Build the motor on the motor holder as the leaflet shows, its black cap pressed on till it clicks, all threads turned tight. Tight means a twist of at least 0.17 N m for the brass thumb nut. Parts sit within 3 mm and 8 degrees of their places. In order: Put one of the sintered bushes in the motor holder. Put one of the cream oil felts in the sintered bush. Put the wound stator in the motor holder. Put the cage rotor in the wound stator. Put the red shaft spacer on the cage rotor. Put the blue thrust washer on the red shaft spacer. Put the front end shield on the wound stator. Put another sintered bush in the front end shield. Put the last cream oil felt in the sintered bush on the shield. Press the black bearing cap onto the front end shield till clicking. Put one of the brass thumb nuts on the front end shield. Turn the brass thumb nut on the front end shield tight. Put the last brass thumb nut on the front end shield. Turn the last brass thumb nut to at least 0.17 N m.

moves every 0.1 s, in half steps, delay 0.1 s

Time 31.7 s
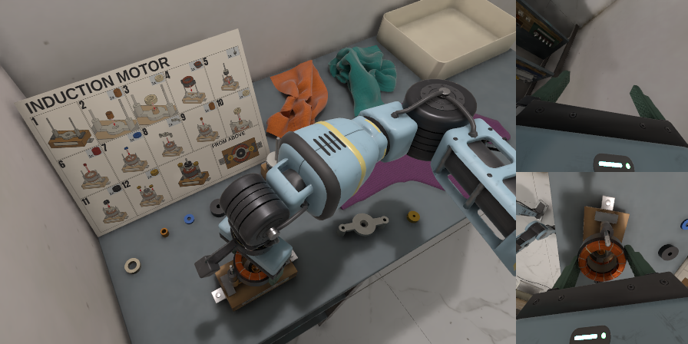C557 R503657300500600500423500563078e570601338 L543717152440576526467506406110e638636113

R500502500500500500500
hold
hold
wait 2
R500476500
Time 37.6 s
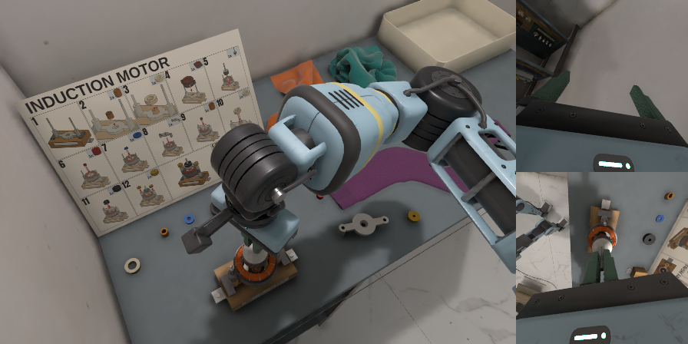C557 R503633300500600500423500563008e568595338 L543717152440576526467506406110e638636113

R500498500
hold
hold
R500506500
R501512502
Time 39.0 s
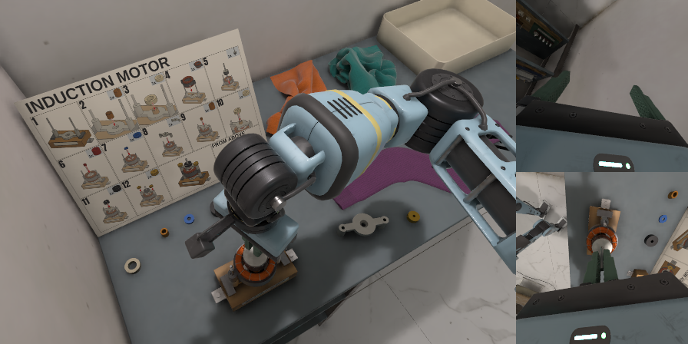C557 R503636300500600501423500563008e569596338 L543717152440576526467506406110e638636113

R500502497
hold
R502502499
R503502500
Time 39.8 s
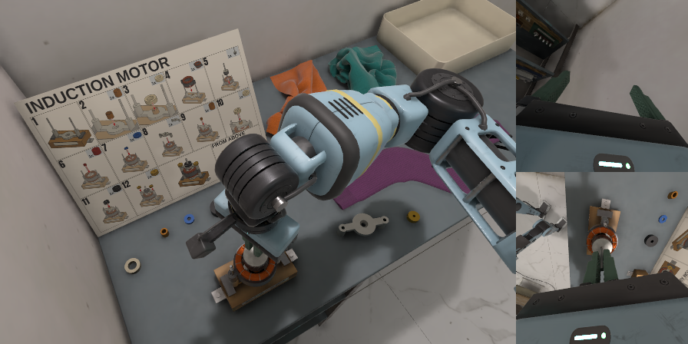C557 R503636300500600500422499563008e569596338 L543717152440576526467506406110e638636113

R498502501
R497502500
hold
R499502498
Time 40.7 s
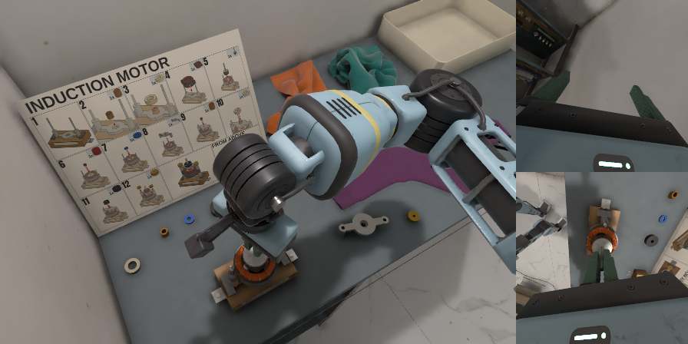C557 R503636300500600501423500563008e569596338 L543717152440576526467506406110e638636113

hold
hold
R500506503
R498502504
R497502503
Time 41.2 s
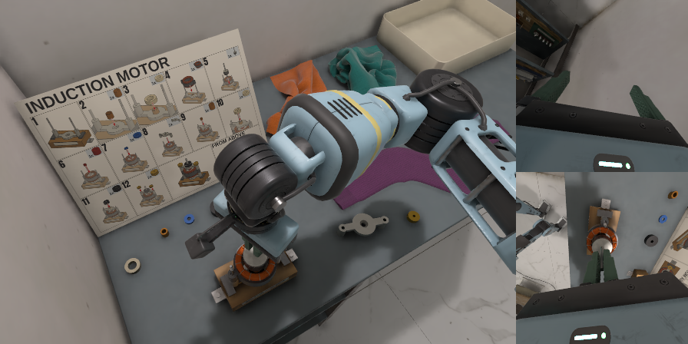C557 R503636300500600501423500563008e569596338 L543717152440576526467506406110e638636113

R497502500
R497502497
R499502496
hold
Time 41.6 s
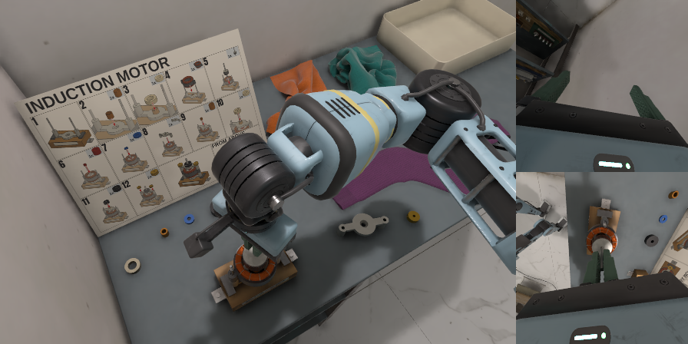C557 R503636300501600501423500563008e568596338 L543717152440576526467506406110e638636113

R503502497
R504502499
hold
R503502503
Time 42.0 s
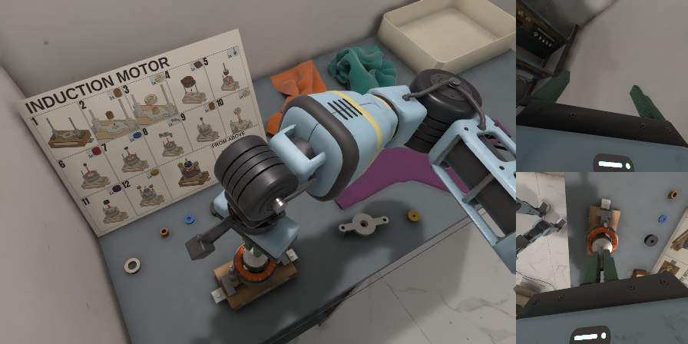C557 R503636300499600501423499563008e569596338 L543717152440576526467506406110e638636113

R501502504e504492502
R499502506
R498502504
R498502501
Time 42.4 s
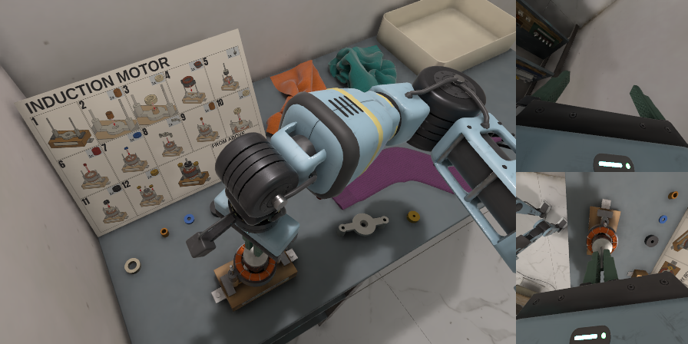C557 R503636300500600500422500563008e570595338 L543717152440576526467506406110e638636113

R499502498
R500506500
R500510500
R500512500
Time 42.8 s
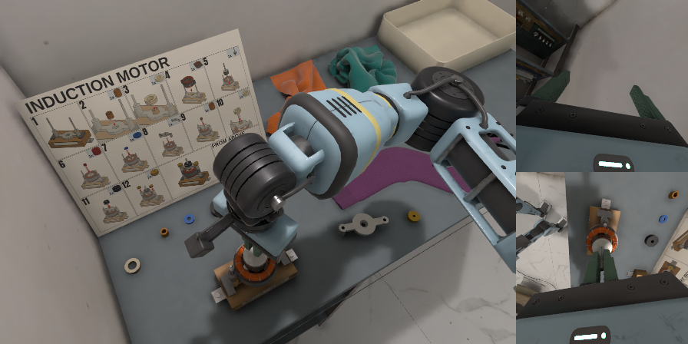C557 R503636300500600500423500563008e569595338 L543717152440576526467506406110e638636113

hold
hold
R500502500
R500496500
R500494500
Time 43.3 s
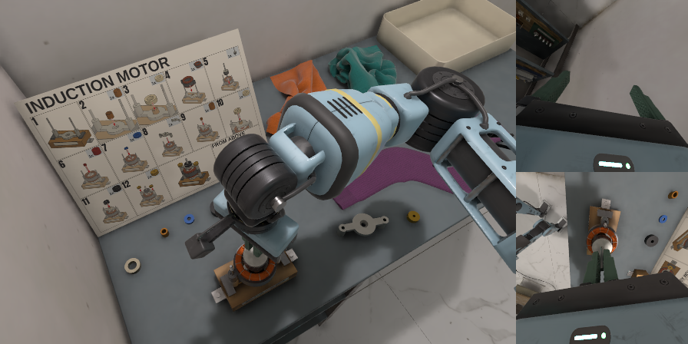C557 R503636300500600501423500563008e569595338 L543717152440576526467506406110e638636113

R500492497
R500496497
R500500497
R500504500
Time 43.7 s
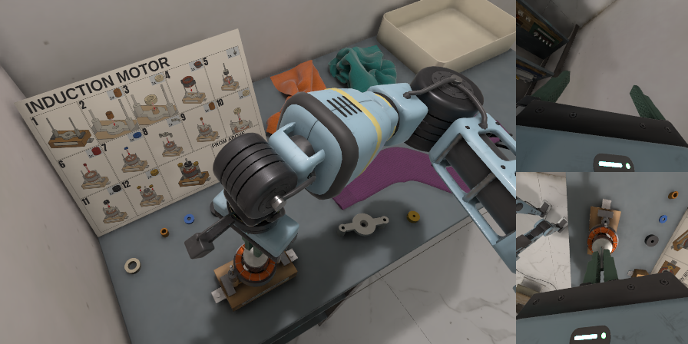C557 R503635300500600500423500563008e569595338 L543716152440576526467506406110e638636113

R500504500
R500504500
R500504500
hold
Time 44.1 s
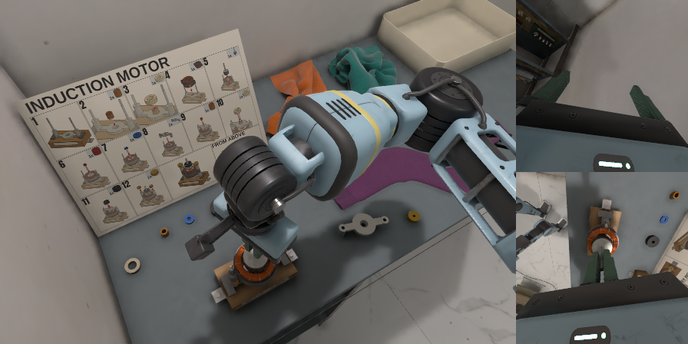C557 R503637300500600500423500563008e569595338 L543717152440576526467506406110e638636113

hold
hold
R500510500
R500522500
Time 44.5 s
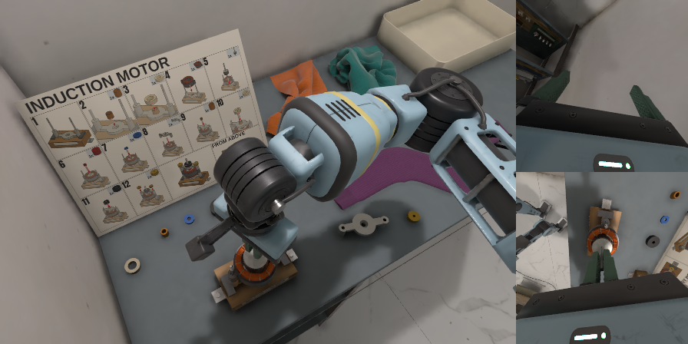C557 R503637300500600500423500563008e569595338 L543717152440576526467506406110e638636113

R500528500
R500524500
R500514500
R502506499500500500512
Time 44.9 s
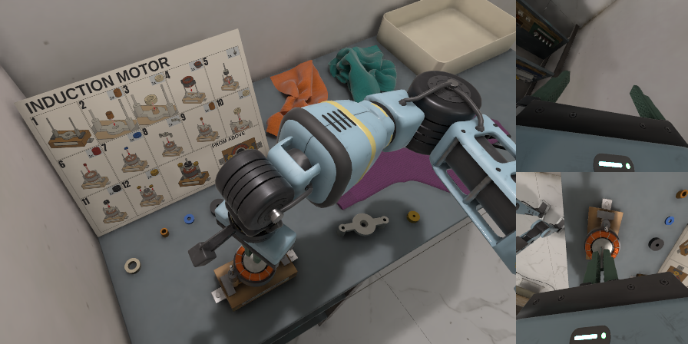C557 R503643300500600500423500563008e569597338 L543717152440576526467506406110e638636113

hold
hold
hold
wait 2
R500474500
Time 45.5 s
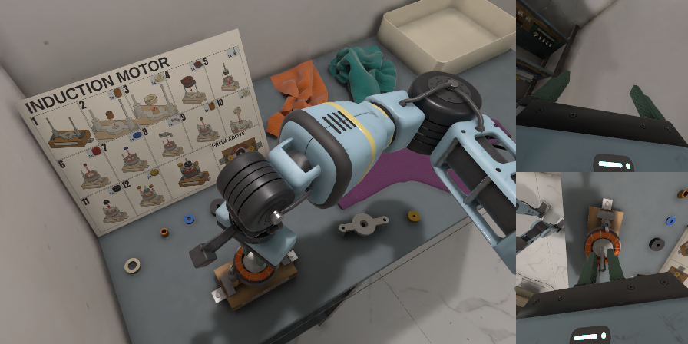C557 R503644300500600500423500563020e570597338 L543717152440576526467506406110e638636113

R501446502500500500515
R505430506500502500500
R514436514500506500500
R530482537500512500500
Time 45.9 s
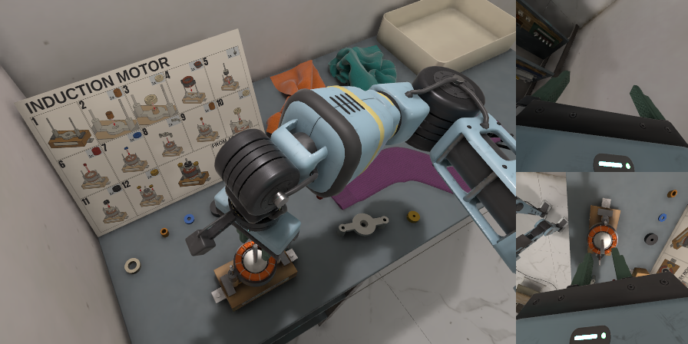C557 R504632301500600500423500564035e569595338 L543717152440576526467506406110e638636113

R548534559500516500500
R558558572500516500500
R558560572500516500500
R559562570500516500500
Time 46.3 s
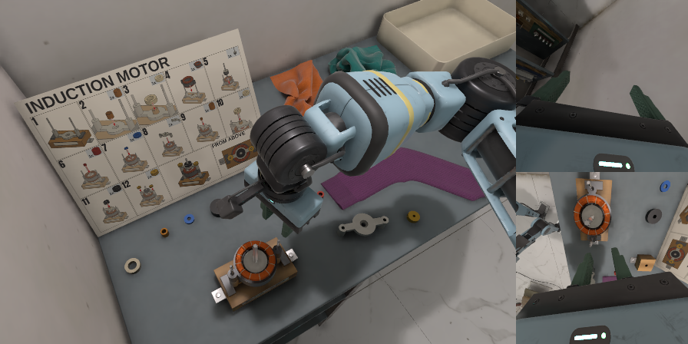C557 R514639313500600500431500572035e583593340 L543717152440576526467506406110e638636113

R556562570500516500500
R558560572500516500500
R558560572500516500500
R558560572500516500500
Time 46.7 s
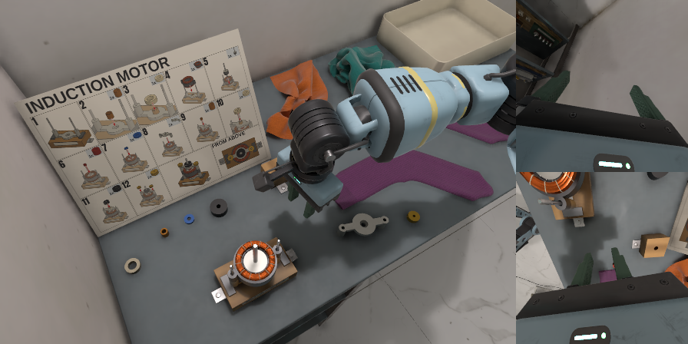C557 R527652329500600500440500580035e601589340 L543717152440576526467506406110e638636113

R555558569500514500500
R549550561500512500500e532490492
R538540547501510502500e528496493
R520522525501506502500
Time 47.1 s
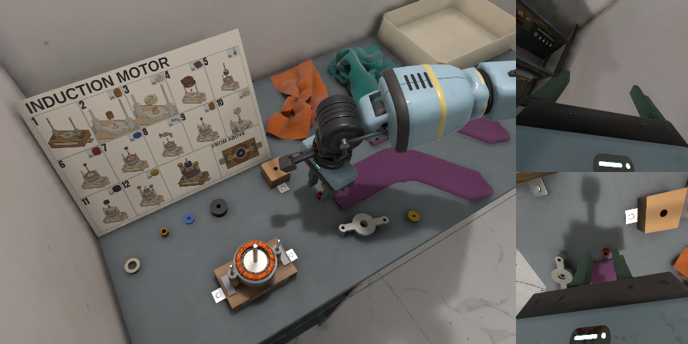C557 R538664343500600500449501586035e611585338 L543716152440576526466506406110e638636113

hold
hold
hold
R500500500
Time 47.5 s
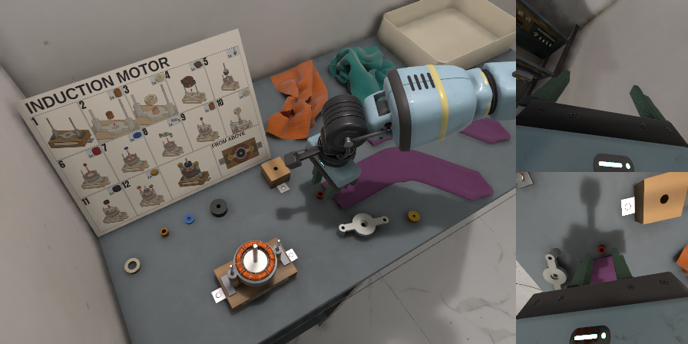C557 R540666344500600500450500587035e613585337 L543717152440576526467506406110e638636113

hold
R500512500500500500493
R499532498
R499538498
R500522500
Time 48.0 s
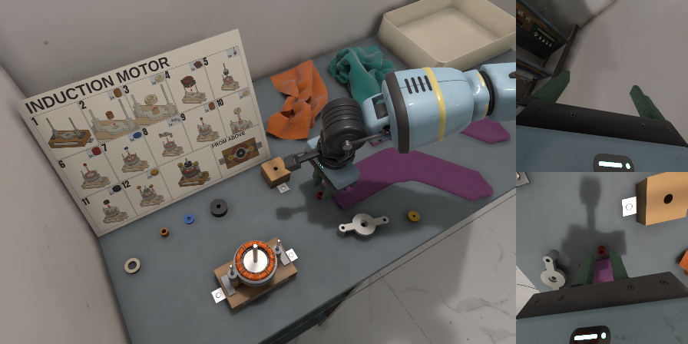C557 R540669344500600500450500587028e612586338 L543717152440576526467506406110e638636113

R500506500
hold
R500500500500500500479
R500500500
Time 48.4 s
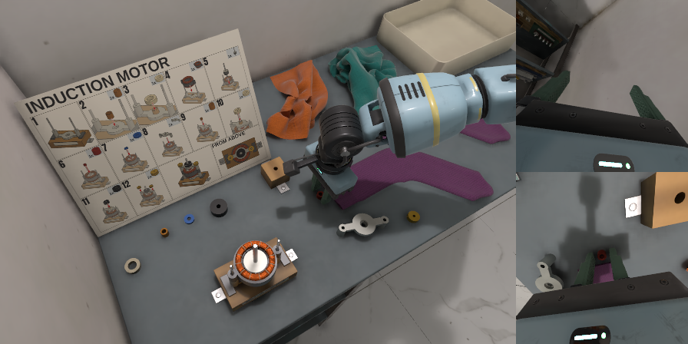C557 R540672344500600500450500587028e611586338 L543717152440576526467506406110e638636113

hold
hold
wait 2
R499468498
R495436494
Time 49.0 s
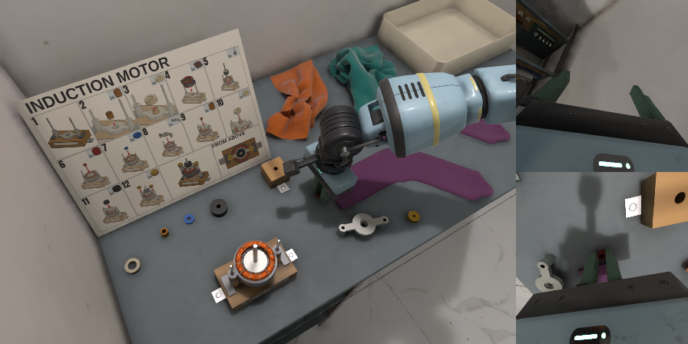C557 R540672344500600500450500587015e611586338 L543717152440576526467506406110e638636113

R480426472
R463432450
R449440436
R445446431
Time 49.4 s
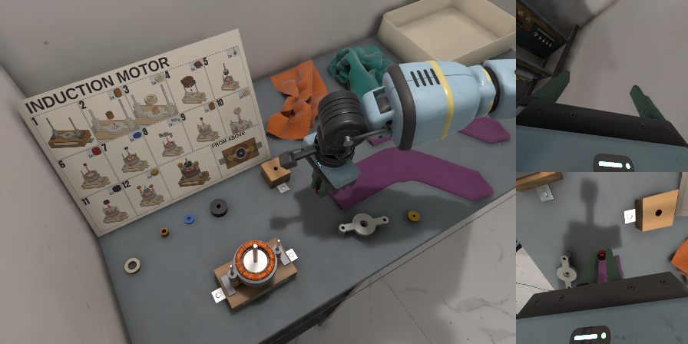C557 R535657339500600500450500587015e611585338 L543717152440576526467506406110e638636113

R442448428499500498500
R442448428
R442448428
R444448430
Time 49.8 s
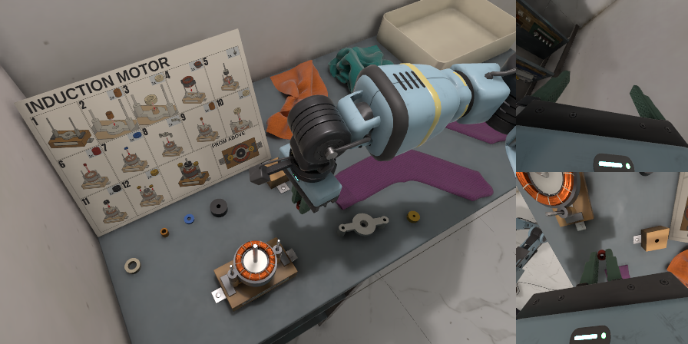C557 R523646323500600500450500587015e598590340 L543717152440576526467506406110e638636113

R442448428e412510499
R445448431e413506493
R452454441
R462468453
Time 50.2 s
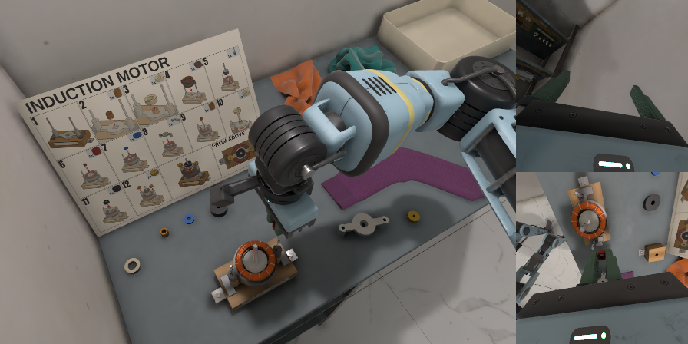C557 R510634308500600500450500587015e580593340 L543717152440576526467506406110e638636113

R480482475
R494494492
hold
hold
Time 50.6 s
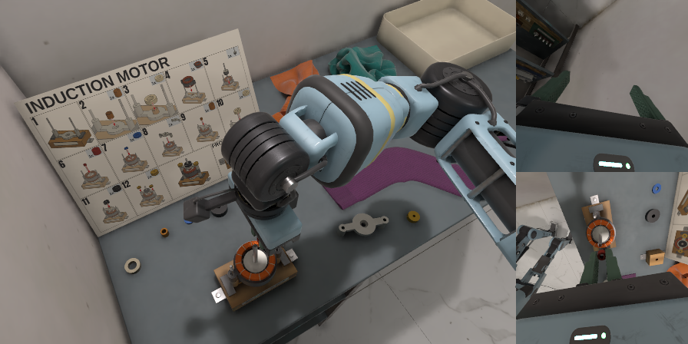C557 R505629302500600500450500587015e571594338 L543717152440576526467506406110e638636113

R491504495
R483508488
R487508490
R495508497
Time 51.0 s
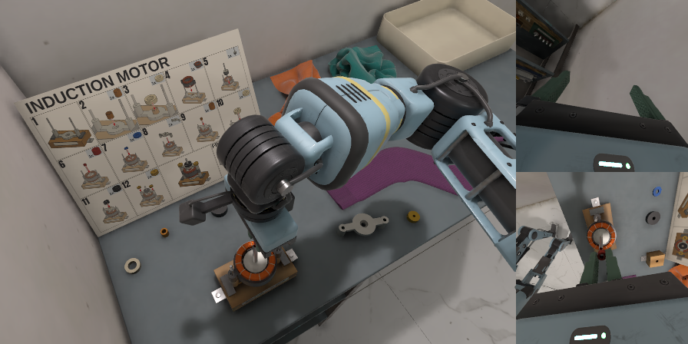C557 R504630301500600500450500587015e569594338 L543717152440576526467506406110e638636113

R500510500
R500512500
R500508500
hold
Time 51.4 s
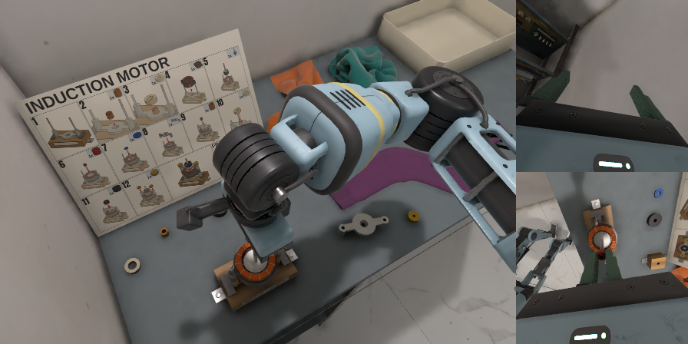C557 R503633300500600500450500587015e568595338 L543717152440576526467506406110e638636113

hold
R500522500
R500544500
R500554500
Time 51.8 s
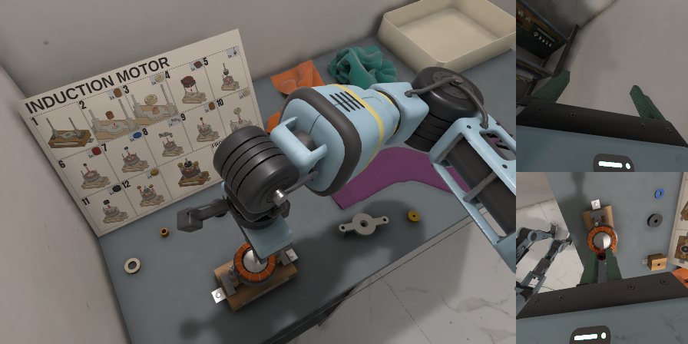C557 R503634300500600500450500587015e569595338 L543717152440576526467506406110e638636113

R500552500
R498552501
R498546501
R500528500
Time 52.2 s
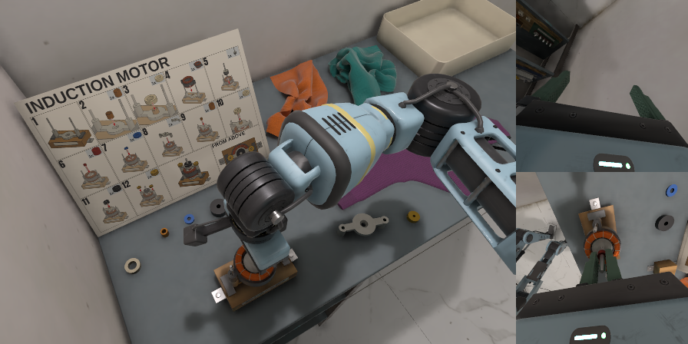C557 R503646300500600500450500587015e570599338 L543717152440576526467506406110e638636113

R500512500500500500510
R500504500500500500507
R500500500
hold
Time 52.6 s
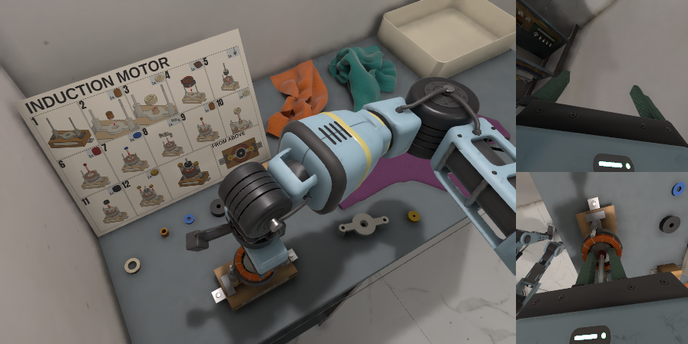C557 R503650300500600500450500587022e570600338 L543717152440576526467506406110e638636113

hold
hold
R500470500
R499438498500500500518
R492418496e479474496
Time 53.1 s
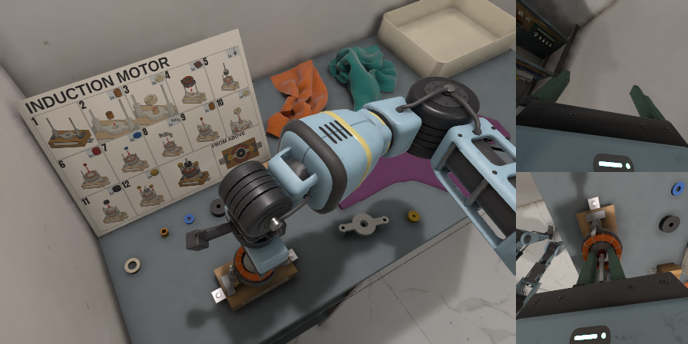C557 R503648300500600500450500587022e570599338 L543717152440576526467506406110e638636113

R478422492
R447464481
R417512474
R406540478
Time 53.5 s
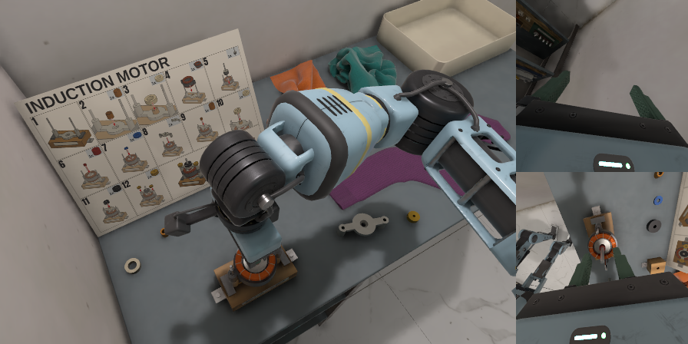C557 R497633298500600500450500587040e563596336 L543716152440576526467506406110e638636113

R405546487
R410550506
R416554524
R430558546
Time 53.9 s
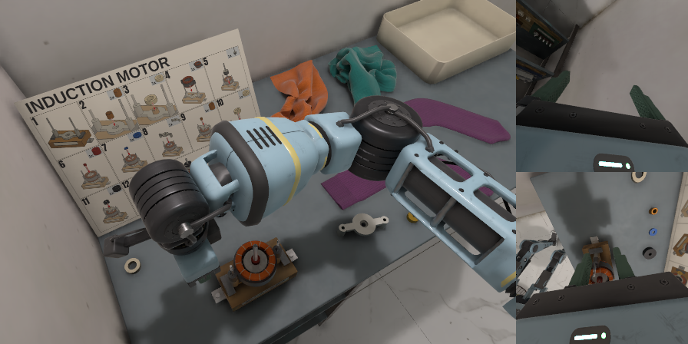C557 R477643295501600500450501587040e546600327 L543717152440576526467506406110e638636113

R446558567
R466554586
R484550595
R501546600
